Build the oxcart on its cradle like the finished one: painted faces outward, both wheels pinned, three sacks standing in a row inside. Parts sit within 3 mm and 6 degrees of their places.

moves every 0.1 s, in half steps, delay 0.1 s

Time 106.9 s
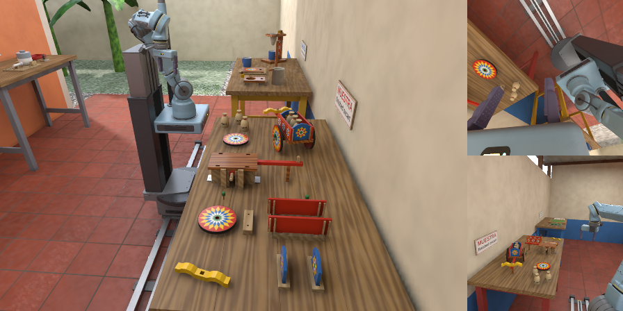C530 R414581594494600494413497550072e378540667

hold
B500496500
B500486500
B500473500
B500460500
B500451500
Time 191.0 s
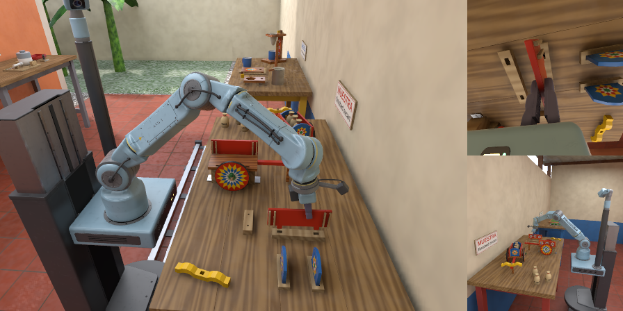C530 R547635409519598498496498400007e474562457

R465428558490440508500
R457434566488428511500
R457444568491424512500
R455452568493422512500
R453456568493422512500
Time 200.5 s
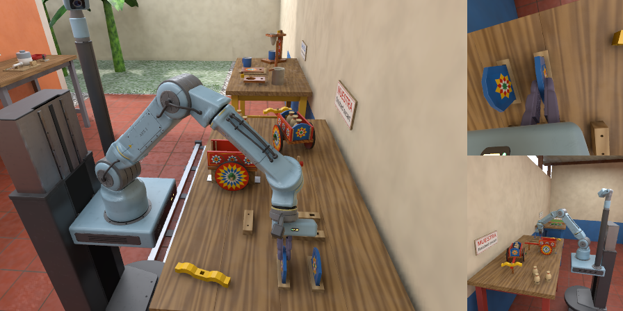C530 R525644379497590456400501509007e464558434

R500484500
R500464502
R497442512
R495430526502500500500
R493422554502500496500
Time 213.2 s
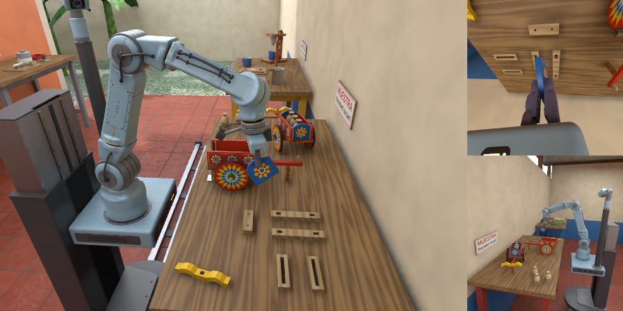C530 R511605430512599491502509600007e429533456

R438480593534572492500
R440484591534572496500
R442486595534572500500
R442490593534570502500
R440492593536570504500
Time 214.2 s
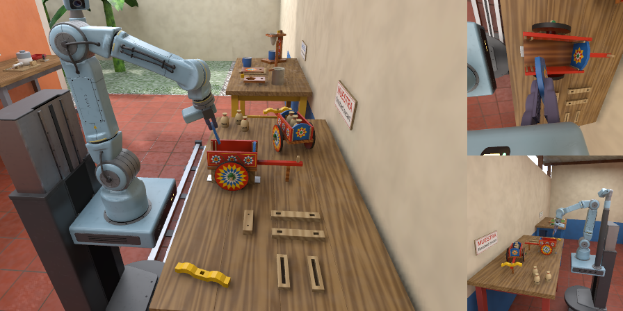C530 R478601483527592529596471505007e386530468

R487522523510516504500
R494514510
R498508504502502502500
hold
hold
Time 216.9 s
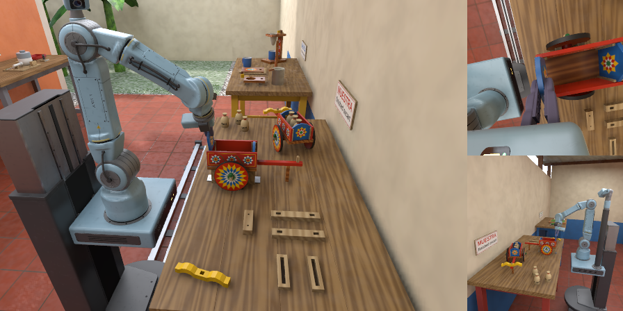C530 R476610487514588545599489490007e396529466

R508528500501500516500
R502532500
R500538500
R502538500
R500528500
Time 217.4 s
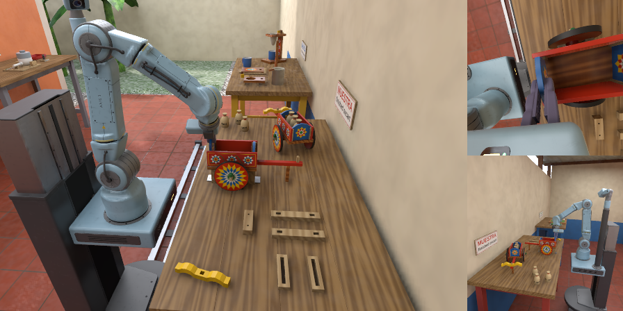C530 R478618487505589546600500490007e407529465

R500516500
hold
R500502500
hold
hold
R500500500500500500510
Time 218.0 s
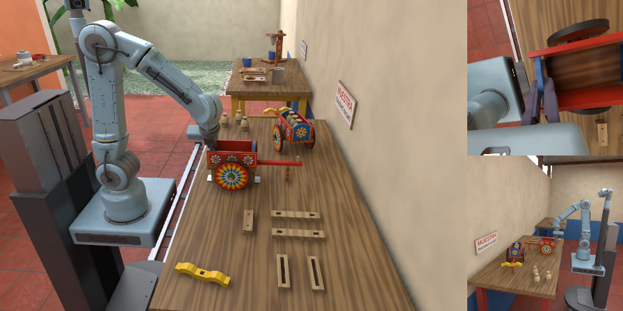C530 R478622487505589546600500490007e409529464

hold
hold
hold
hold
hold
R500486492
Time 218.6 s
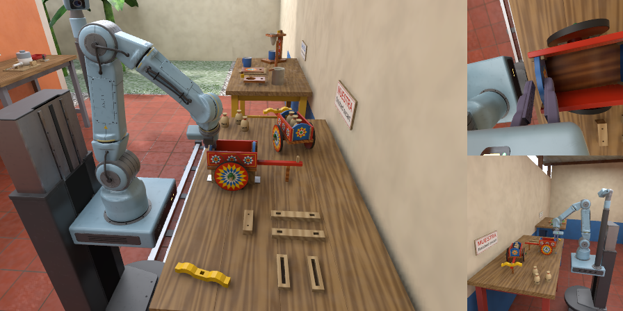C530 R478622487505589546600500490017e409529464

R501470484
R501456474500504500500
R500450466498508502500
R497458444494520506500
R496476424490534508500
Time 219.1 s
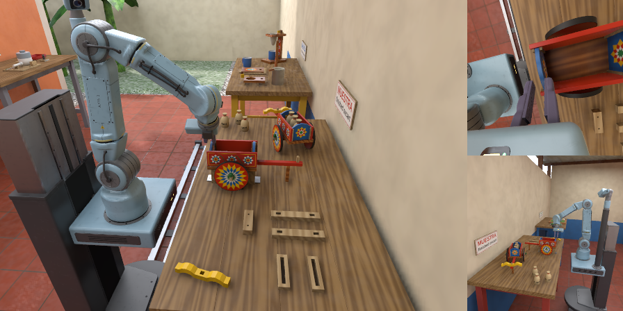C530 R478613481506589545599500487017e404529465

R497492402488546511500
R497502386486554511521
R496512376486558509500
R494518378488558507500
R494524380490560506500
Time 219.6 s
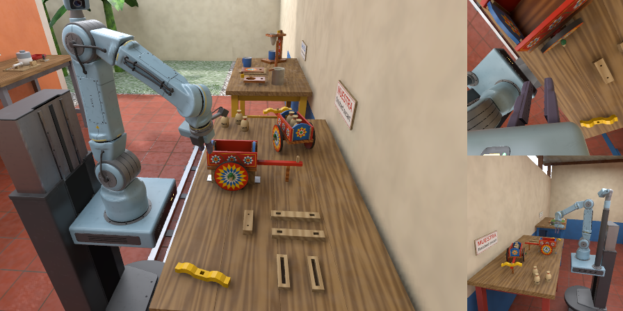C530 R476611454515594531584505445025e400529464

R494528378490560504500
R494532378492560502500
R496534380494558498500
R496538380494558496500
R494542384494558496500
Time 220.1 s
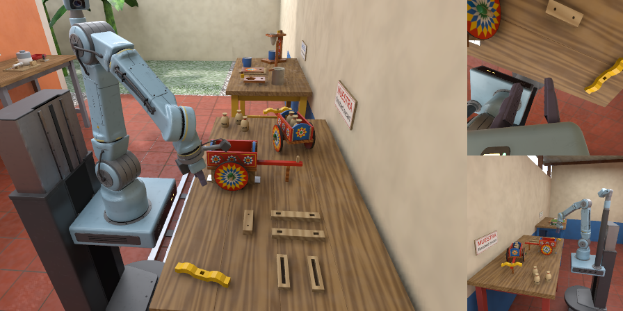C530 R474619420524596513541502409038e407529458

R497548386496556494500
R497552388496554492500
R497558392498552490500
R495566398498550490500
R496572418500540492500e543528430
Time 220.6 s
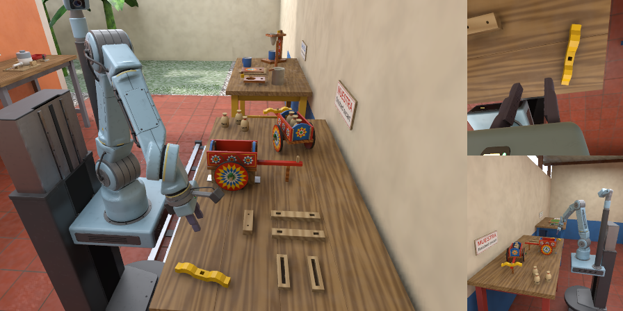C530 R472632389532595495490499401038e421533445

R497570440500528492500
R498554464498516494500
R501538484498508498500
R502520496
R500510498
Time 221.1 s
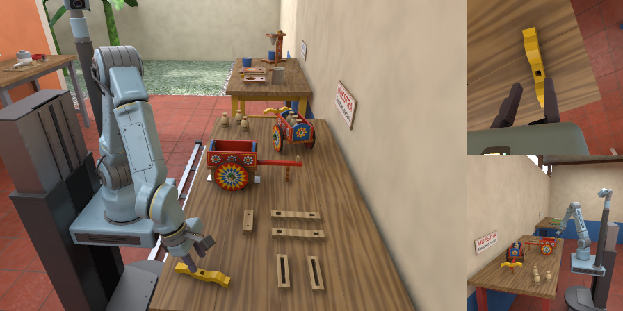C530 R471648375535593487466499406038e429540430

R500504500500500498500
hold
hold
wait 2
R504506500
R508514500
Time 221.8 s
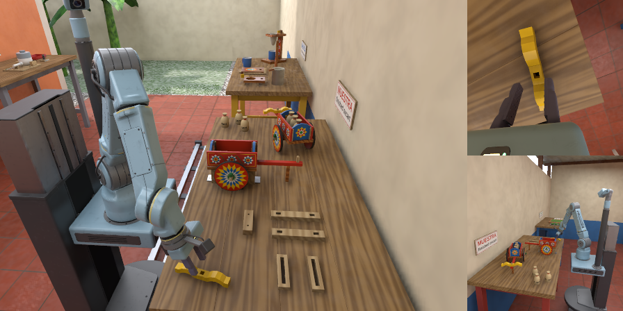C530 R471649375535593486466499406038e429540429

R510520500
R510522500
R508518502
R506512502
R504506502
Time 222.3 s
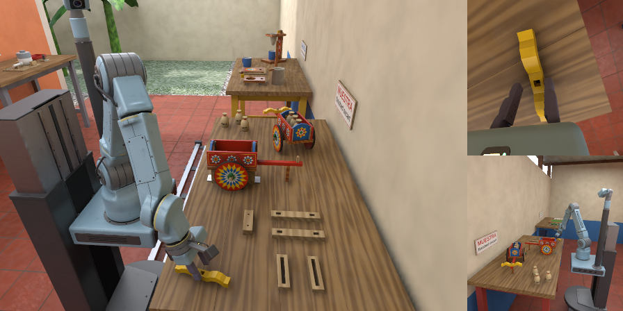C530 R473654374535593486466499406038e432542425

hold
hold
R500500500500500500462
hold
hold
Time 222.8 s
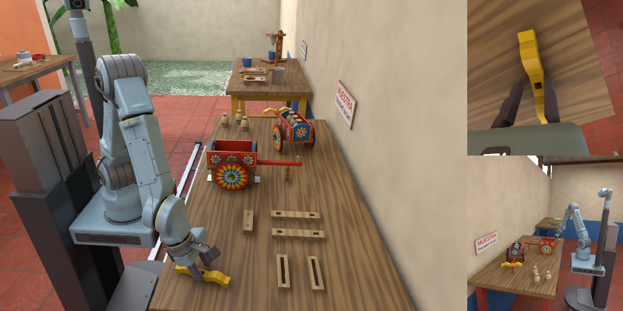C530 R474655375535593486466499406033e432543425

hold
hold
hold
hold
hold
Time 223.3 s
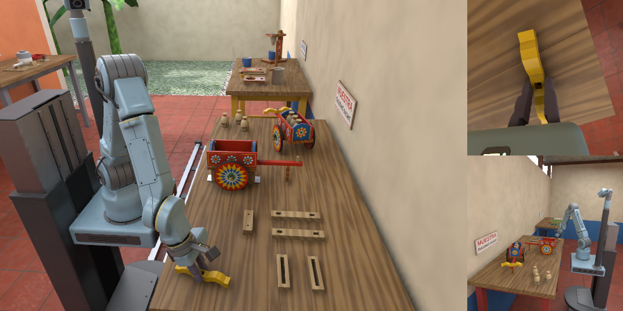C530 R474655375535593486466499406019e432543425

R500484502
R504464506500498502500
R517444521500490504500
R530432539500482506500
R545432558498472508500
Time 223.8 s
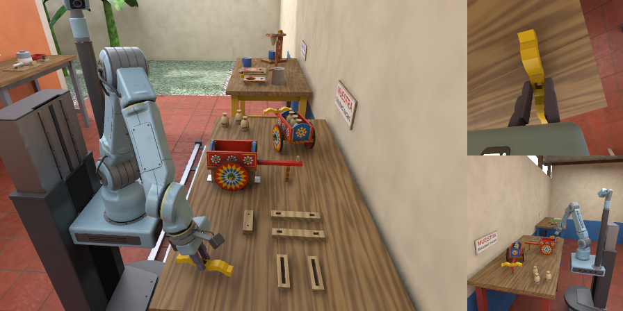C530 R477646378534593488471499404019e432540432

R558438575498464508500
R564448583498460508500
R564454587498456508500
R568462589500456508500
R570466591500456508500
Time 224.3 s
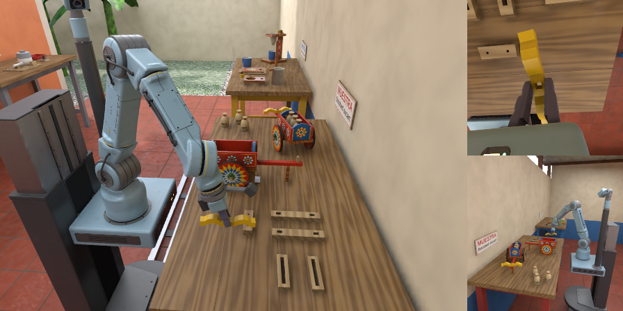C530 R495629402529596500512497401019e431535448

R570470591502454506500
R570472593502454506500
R568476591502454504500
R570478593502454502500
R570480593504454502500
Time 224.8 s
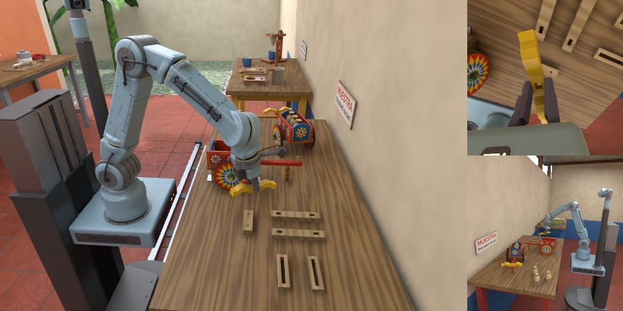C530 R513622424521597511550499413019e436536452

R570482593506454502500
R573486595506452500500e548524500
R573490595506452498500
R573492595508454496500
R571496597508454496500
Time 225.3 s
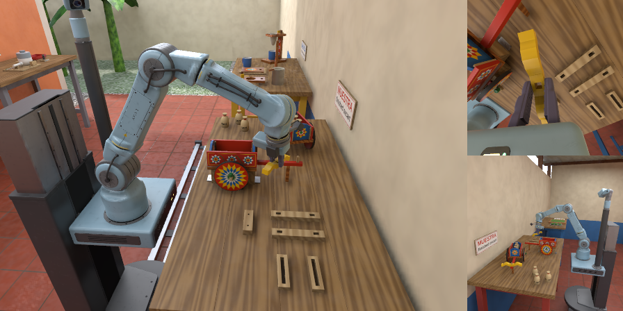C530 R533618450513596524582503444019e449543454

R571502595508454496500
R570508591510454494500
R564518583510458494500
R551528570508466494500
R534528544506480496500
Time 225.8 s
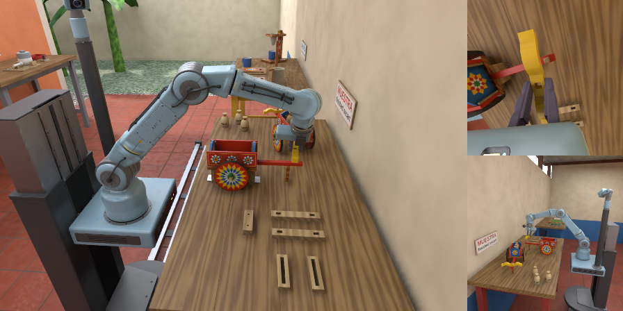C530 R552621474505593535598501482019e468556457

R517524521504490498500
R506514510502496498500
R502508504500498498500
hold
hold
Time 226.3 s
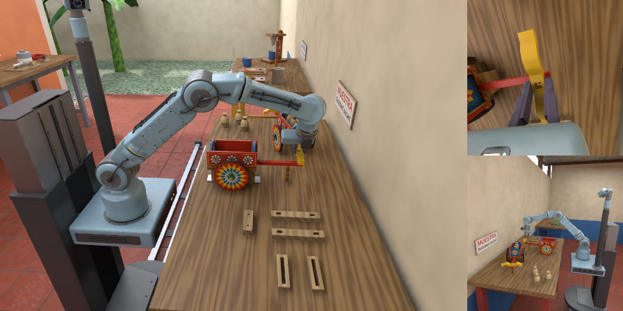C530 R556626479504593537600499491019e474562458

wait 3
R500502500
R500506500
R498510500
R498510500
R500510500
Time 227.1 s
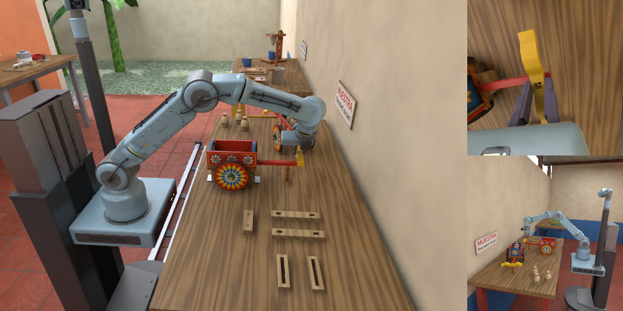C530 R556627479504593537600499490019e474562458

R500510500
R500510500
R500510500
R500510500
R500510500
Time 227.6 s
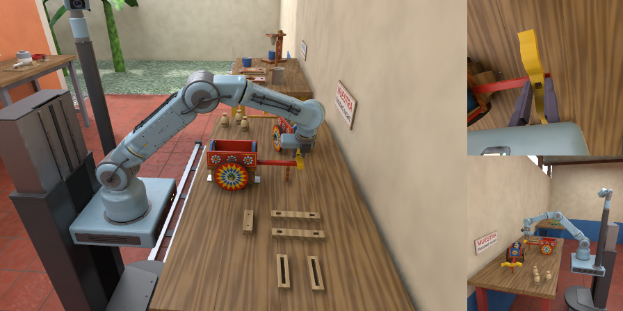C530 R556630479504593537600499490019e475563458

R500508500
R500510500
R500510500
R500508500
R500506500
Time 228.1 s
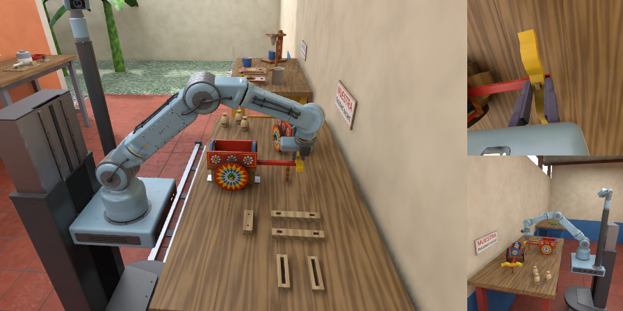C530 R556633479504593537600499490019e475563458

hold
hold
hold
R500500500500500500510
hold
hold
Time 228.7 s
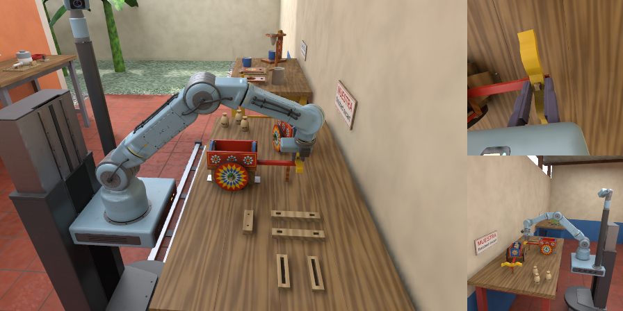C530 R556633479504593537600499490024e475563458

hold
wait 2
R502484492
R501468488
R498452498
R491446518
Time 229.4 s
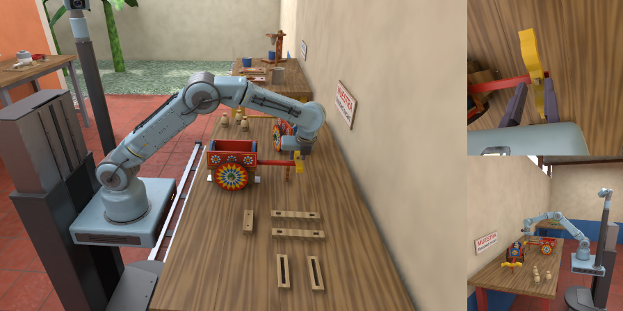C530 R556630478504593537600499490029e475563457

R478450551500502500500
R470458582500506502500
R463468604500506500500
R459478608500506500513
R457482610500506500500e470476543
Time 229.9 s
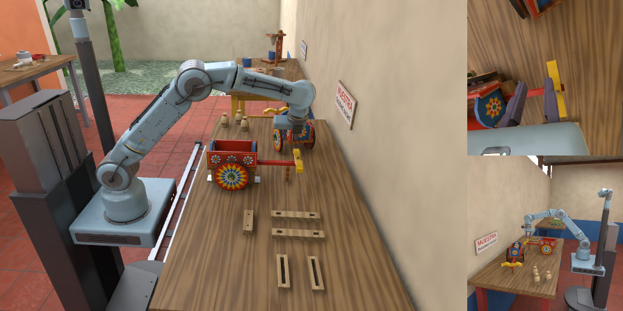C530 R550617495505593537599500487029e468555466

R457488614500506500500
R457494614502506500500
R457496614502506500500
R457498614502506500500
R459500612500506500500
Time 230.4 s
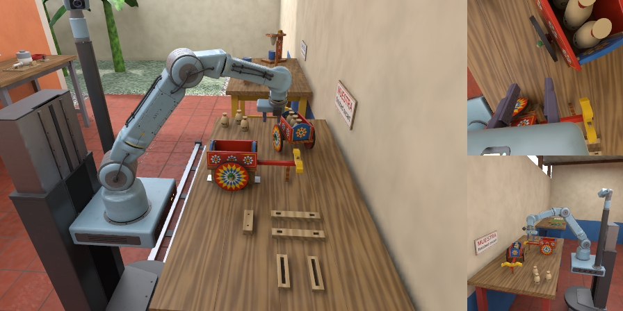C530 R539615526508592538598500481042e460550479

R457502614500506500500
R457506614502506500500
R457508612502506500500
R457510612500506500500
R459512612500506500500
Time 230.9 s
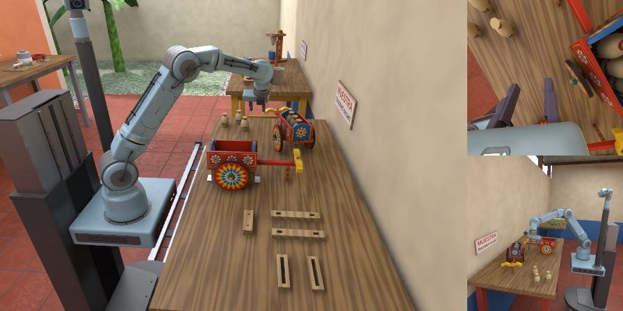C530 R527615558510592538597500475042e455551495

R459514612502506500500
R459520614502506498500
R459524610502506498500
R457530610502506500500
R461534606502506500500e495548566
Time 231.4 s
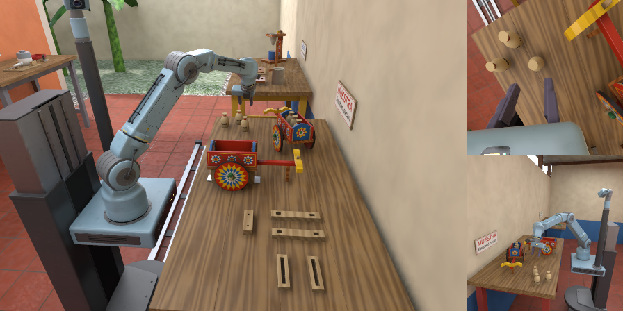C530 R516620589513592538595499469042e452559514

R465544596
R472550575502504500500
R482542547
R493530522
R498516508
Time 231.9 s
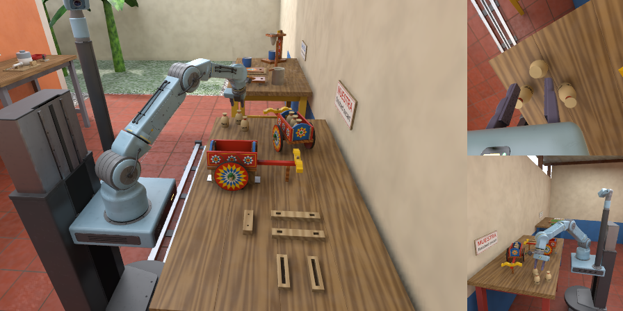C530 R508632612514591538594500465042e451572530

R498508504
R498502500
hold
hold
hold
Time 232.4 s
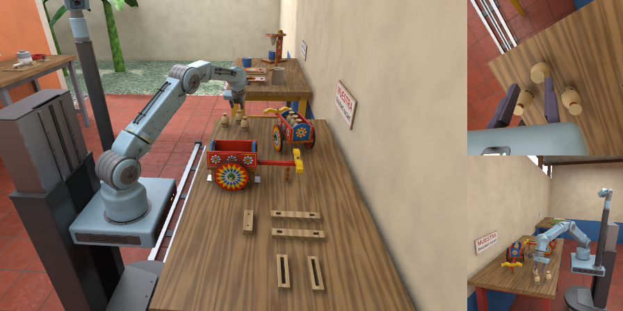C530 R508634614514591538594500465042e451573531

R502508504
R504518506
R504524510
R504524510500502498500
R500520510
R496512506500500500500
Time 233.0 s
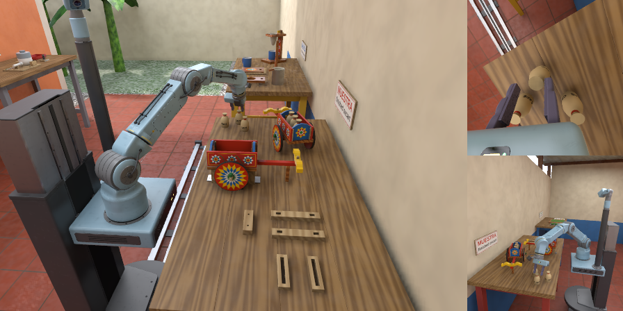C530 R509639615515591538594499465042e452576533

R496506504
hold
hold
R500500500500500500460
R500500500500500500460
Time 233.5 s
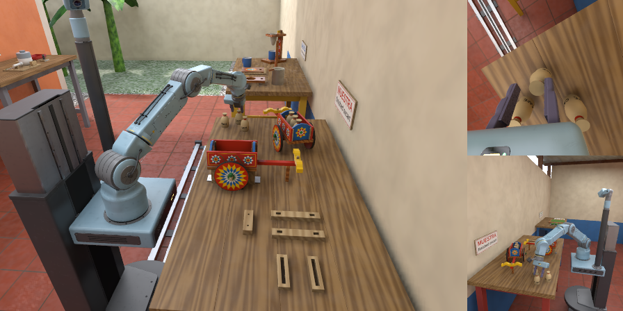C530 R508641616515591538594499465042e452577534

R500500500500500500460
hold
hold
hold
hold
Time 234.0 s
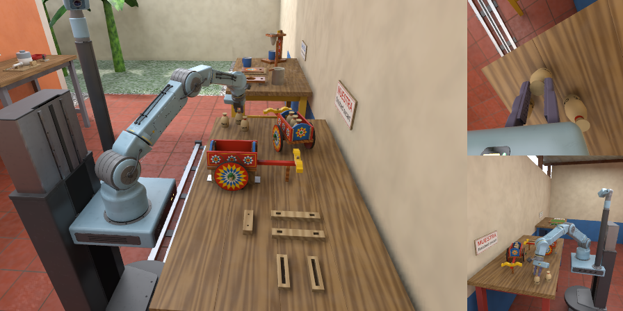C530 R508641616515591538594500465022e452577534

hold
R500484498
R502464494
R501438486500502500500
R501420474498504500500
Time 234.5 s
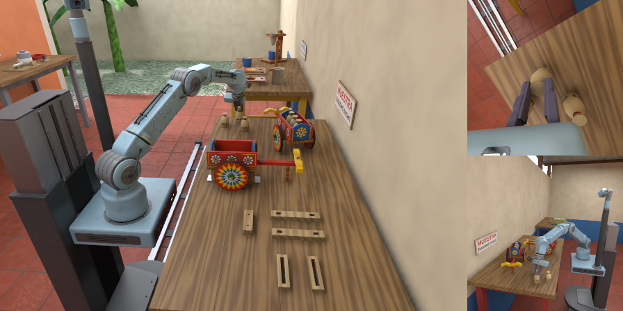C530 R508637616515591538594499465021e451576533

R500412452498506500500
R503414432500508500500
R504420414500508500500
R502430406498510502500
R503440400498512502500
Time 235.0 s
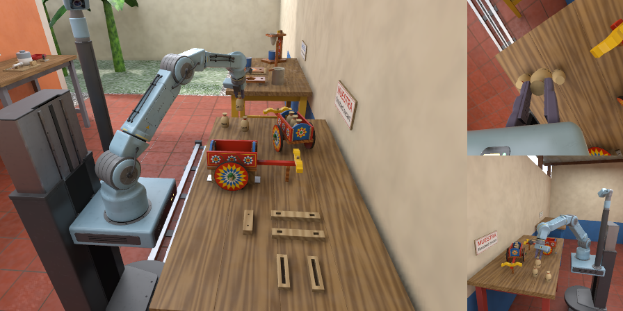C530 R508614601517591537591499460021e446560521

R503448398498512500500
R503454392498512500500
R503458390500512502500
R505464390500514502500
R505468388498514500500
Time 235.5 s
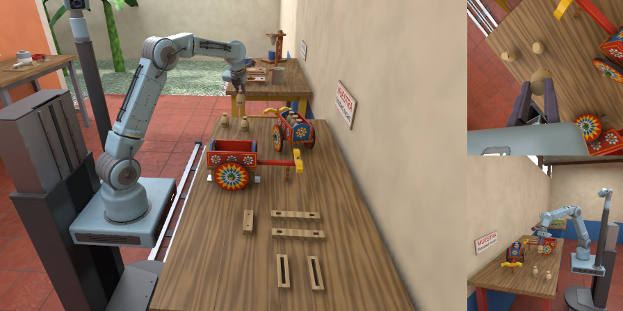C530 R509600572520592534586500450021e437543502

R503472388498512500500
R503476386500512500500
R503480386500514500500
R503482386500514500500
R504486384500514500500
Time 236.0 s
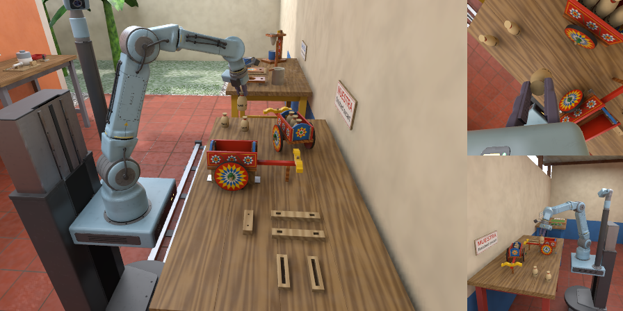C530 R509593541525592532579500439021e426534484

R504488384500514500500
R505494386498512500500
R504498384498512500500
R504504382500514500500
R503512386502514500500
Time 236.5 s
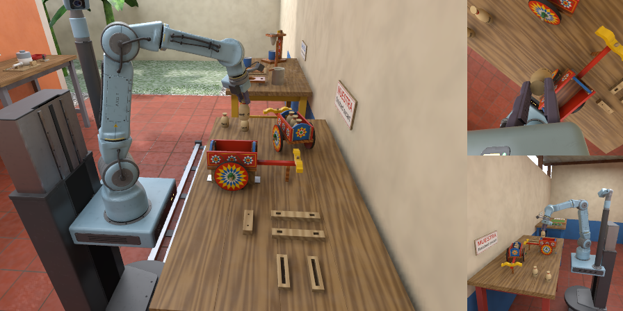C530 R509590508529592528571499430021e417530472

R503522402500512500500
R502530418500510500500
R502530448500506500500
R501526474
R502516490
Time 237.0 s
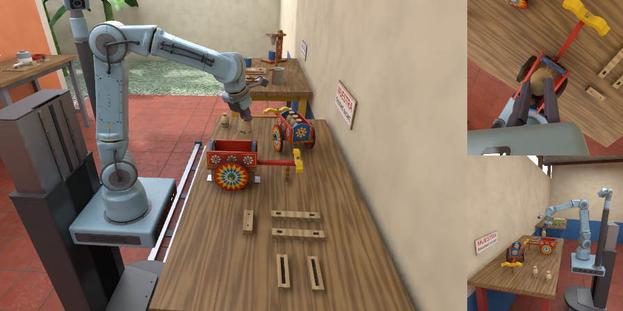C530 R509597484532591526564500423021e414530467

R500508494
hold
hold
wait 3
R500500502
hold
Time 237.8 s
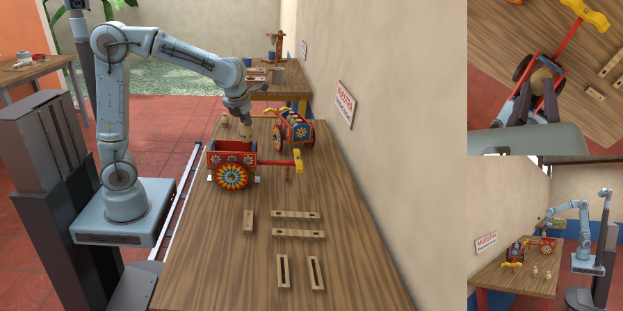C530 R510599482531591526564500423021e415530467

hold
hold
R500512500
R498526502500500502500
R498540502
